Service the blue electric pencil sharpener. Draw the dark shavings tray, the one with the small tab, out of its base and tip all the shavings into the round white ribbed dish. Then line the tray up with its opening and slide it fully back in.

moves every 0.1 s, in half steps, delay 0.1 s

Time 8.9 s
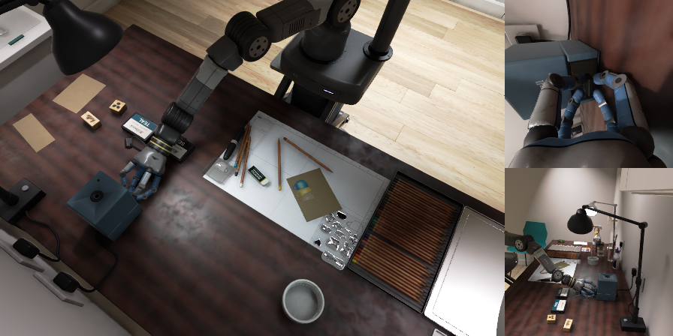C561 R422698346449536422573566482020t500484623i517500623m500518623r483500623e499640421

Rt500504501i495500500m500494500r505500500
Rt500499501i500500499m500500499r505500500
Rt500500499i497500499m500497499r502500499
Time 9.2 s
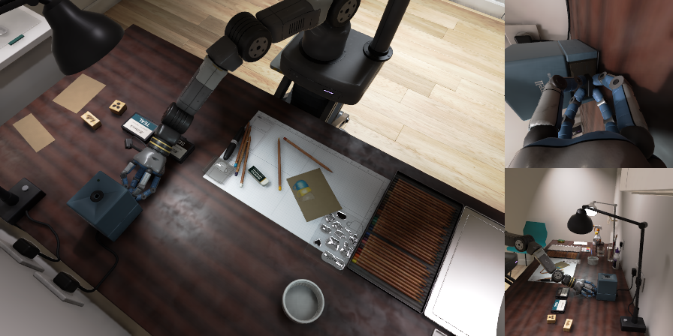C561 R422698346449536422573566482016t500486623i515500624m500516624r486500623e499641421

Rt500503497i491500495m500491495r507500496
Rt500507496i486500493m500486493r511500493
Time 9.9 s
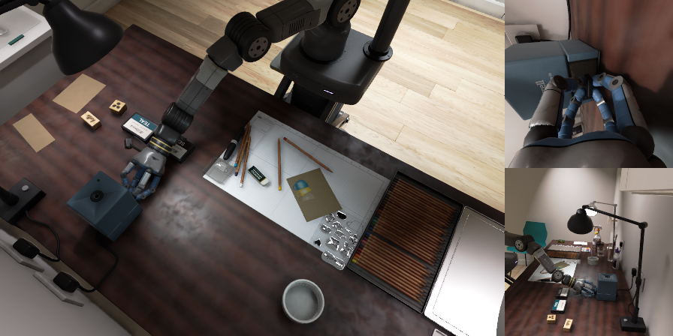C561 R422698346449535422573566482013t500488622i514500623m500514623r486500623e499641421

R505498508
R509496513
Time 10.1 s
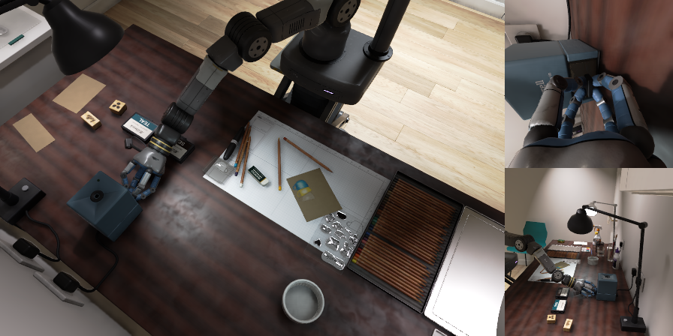C561 R422698346449535422573566482013t500488622i514500623m500514623r486500623e499640421

R513496517
R517498525500500500500
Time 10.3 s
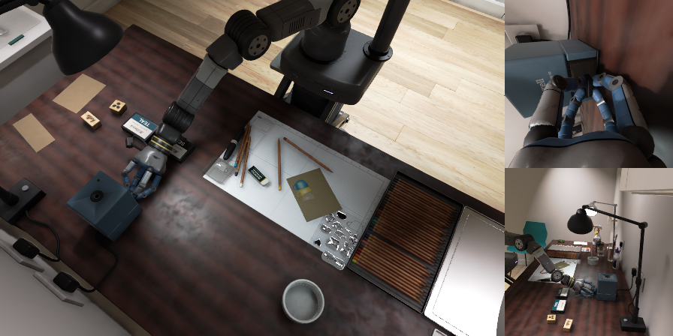C561 R422698347449535422573566482013t500488622i514500623m500514623r486500623e498639422

R520496529
R518496531
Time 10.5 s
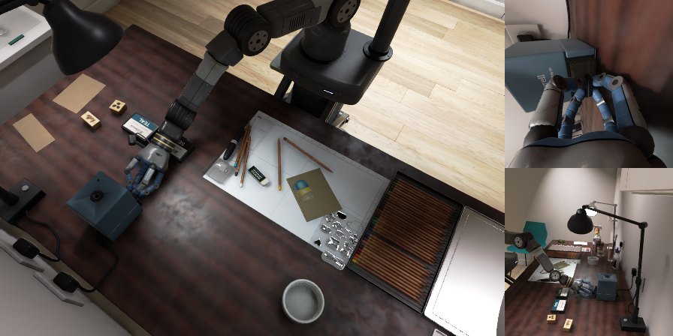C561 R424698349449535422573566482013t500488622i513500623m500514623r486500623e498635422

R518494531
R520490529499500502500
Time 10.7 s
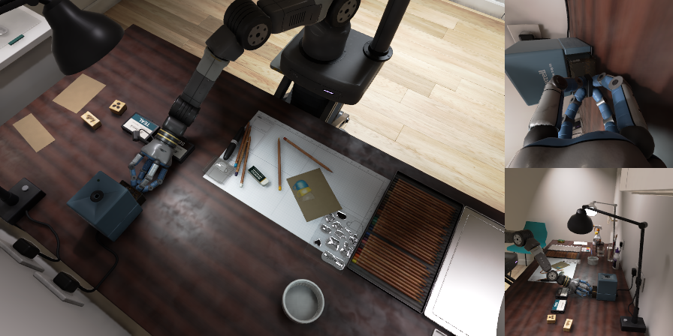C561 R426698352448535422573566482013t500488622i513500623m500514623r486500623e498632423

R519484526495500504500
R516480524491500506500
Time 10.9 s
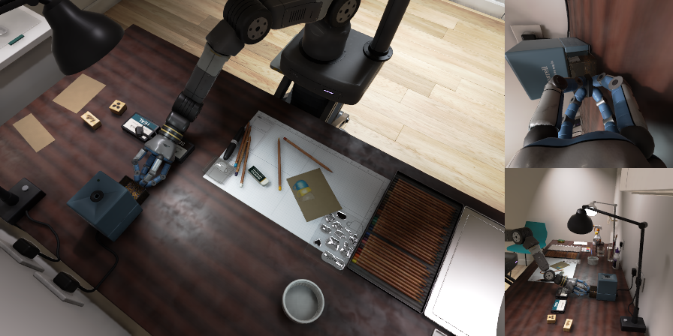C561 R428697355448535422573566482012t500488622i513500623m500514623r487500623e498629424

R516478524489500507500
R516482524i493500497m499493497
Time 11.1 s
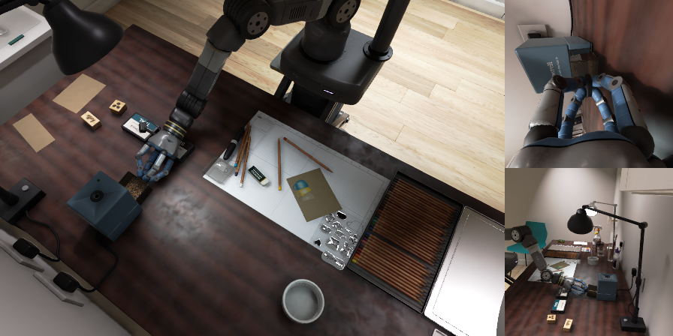C561 R430695358447531421571567479012t500487622i512500622m500513623r487500623e498626425

R515488521500500500500
R514490519
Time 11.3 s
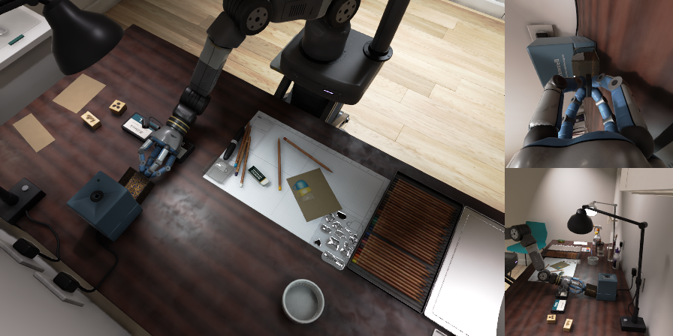C561 R431694360447528420570568477011t500487622i512500622m500512622r488500623e498624427

R518492513500498500500
R523490505
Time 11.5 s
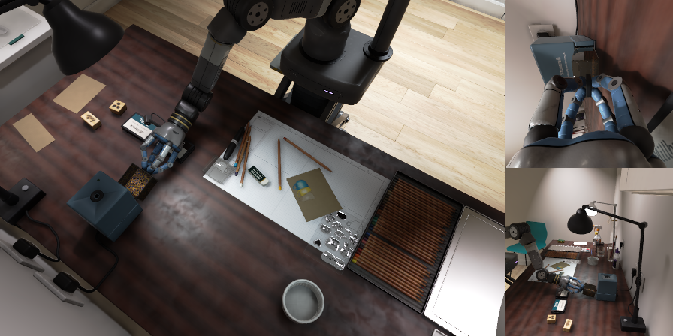C561 R433692362447528420570568478011t500487622i512500622m500512622r488500623e499622427

R530484498501496498500
R540478485
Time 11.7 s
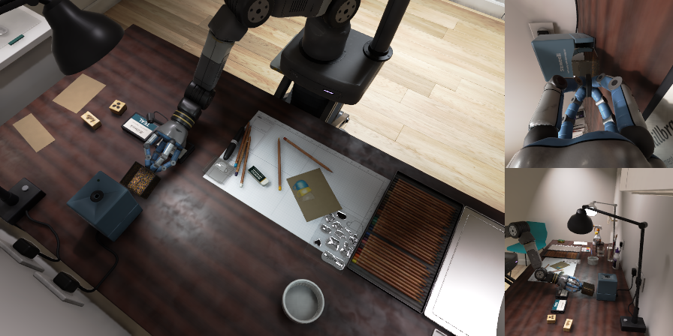C561 R435692363447528420570568478011t500487622i512500622m500512622r488500623e499620428

R548476476501494498500
R555472469503492499500t500505498i494499497m499494497r509499495
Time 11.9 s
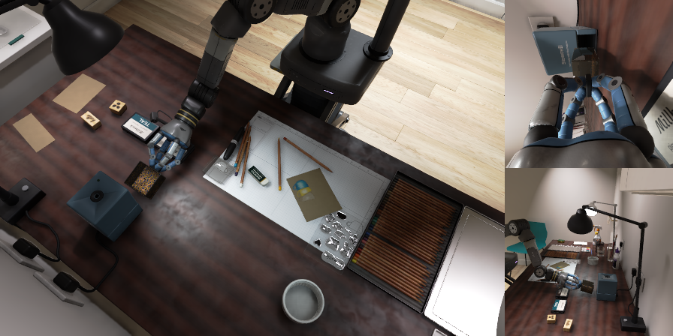C561 R440690362449529419571567479011t500487622i512500622m500512622r488500623e501617427

R566470464503492499500
R577470457503492499500i494499497m499494497r509499495
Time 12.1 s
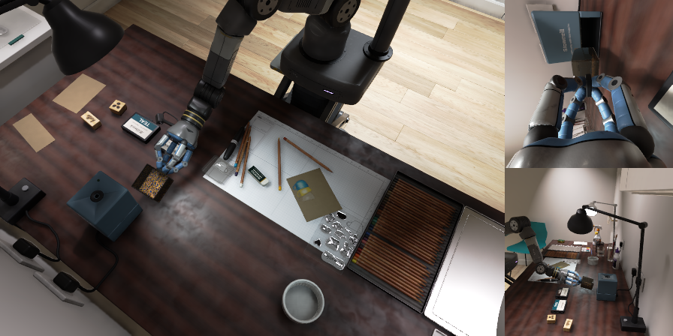C561 R445687358451530418572567482011t500487622i512500622m500512622r488500623e504613425

R589470450501490498500i494499497m499494497r509499495
R597472443503488499500i494499497m499494497r509499495
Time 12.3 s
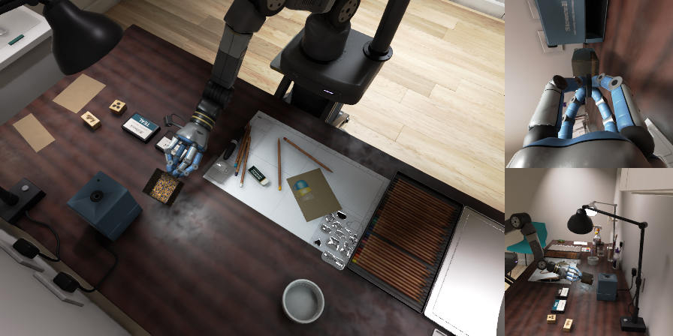C561 R454684354454531417572567485011t500487622i512500622m500512622r488500622e508609422

R603474438504488498500i494498497m499494497r509499495
R606478434504488498500i494498498m499494498r509498495
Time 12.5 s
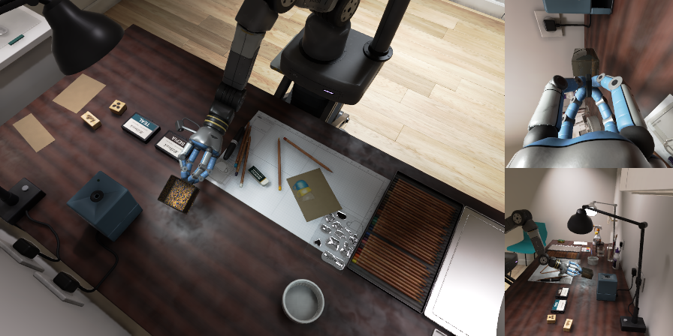C561 R464681347457532415573567488011t500487622i512500622m500512622r488500622e514605419

R606482434504488498500i494498498m499494498r509498495
R607486435504488498500i494498498m499494498r509498495
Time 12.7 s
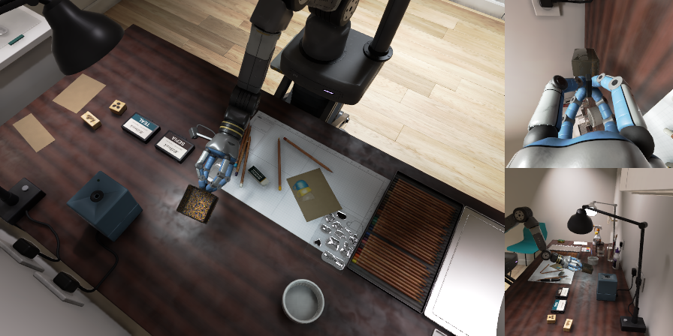C561 R476679340461534414574567492011t500487622i512500622m500512622r488500622e521602416

R606488434503488499500i494498497m499494497r509498495
R605490432503486499500t500505497i494498497m499494497r509498495
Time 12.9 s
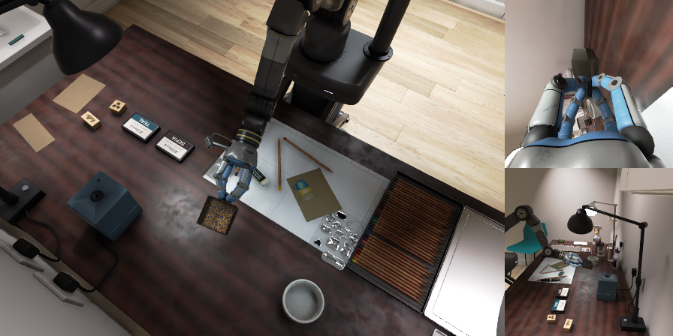C561 R488678332465535413575566497011t500487622i512500623m500512623r488500622e527601413

R605492432504486498500i494498497m499494497r509498495
R603496435504488498500i494498497m499494497r509498495
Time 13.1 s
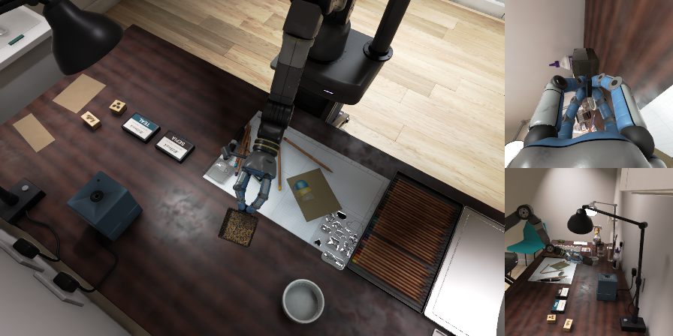C561 R499677325469536412575566501011t500487622i512500623m500512622r488500622e533601410

R596496438503488499500i494498497m499494497r509498495
R590496441503488499500i494498498m499494498r509498495
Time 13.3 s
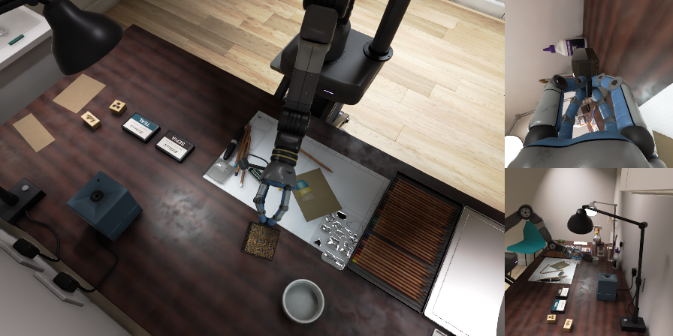C561 R510677317473538412576565505011t500488622i512500622m500512622r488500622e539601407

R580496444503490499500i495498498m499495498r509498495
R570496452503492499500i495498498m499495498r509498495
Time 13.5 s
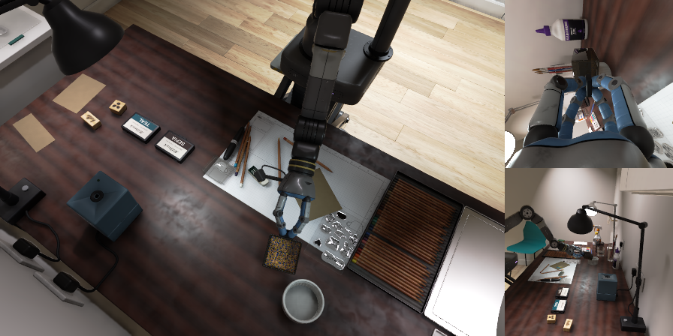C561 R520677310477539411575565509011t500488622i512500622m500512622r488500622e544603404

R562496459503492499500t500506497i494498497m499494497r509498495
R553496465501494498500i494498497m499494497r509498495
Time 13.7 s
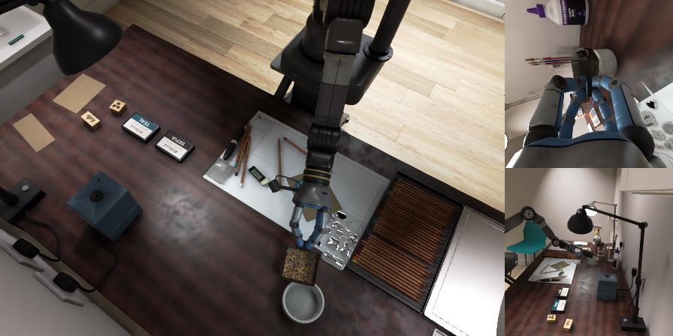C561 R528677305480540411575565512011t500488622i512500623m500513623r488500622e547605402

R545498470501494498500i494498497m499494497r509498495
R535496475i494498498m499495498r510498495
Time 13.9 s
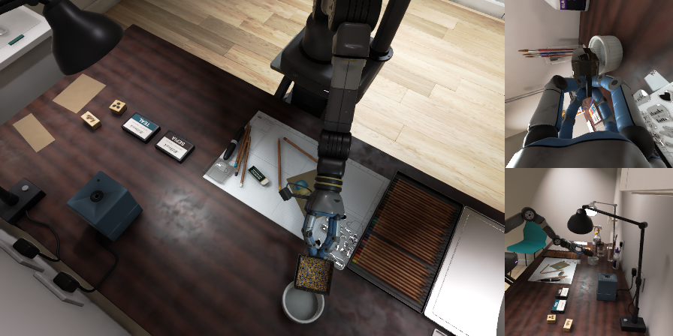C561 R533677301482541411575565514011t500488622i512500623m500513623r488500622e550607401

R525496483500496500500i494498498m498495498r510498495
R518496490i494498498m498495498r510498495
